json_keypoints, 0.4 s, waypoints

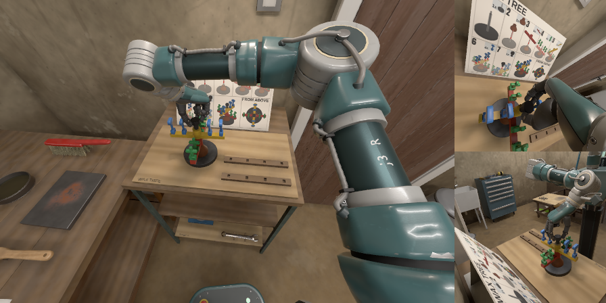R 569 63 1040, 0 0 -100, 72 -70 0, 25, tips 16 27 125, 25 66 126, 6 67 126, -9 40 62, -21 40 56. Camera 134 -6 1375, 66 -5 -75, -8 -100 0
{"arm": {"points": [568.5, 63.2, 1160.1, 552.5, 78.6, 1040.1, 584.6, 47.5, 1040.1], "thumb": [16.1, 26.8, 124.6], "index": [24.8, 66.0, 125.6], "middle": [5.9, 66.9, 126.3], "ring": [-9.5, 40.2, 61.6], "little": [-21.1, 40.1, 55.5]}}

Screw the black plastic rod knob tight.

{"arm": {"points": [568.5, 62.6, 1159.8, 541.3, 60.5, 1039.8, 595.5, 64.3, 1039.8], "thumb": [16.0, 23.0, 124.6], "index": [24.6, 71.9, 125.7], "middle": [5.9, 72.0, 125.8], "ring": [-9.5, 40.3, 63.2], "little": [-21.1, 40.1, 57.2]}}
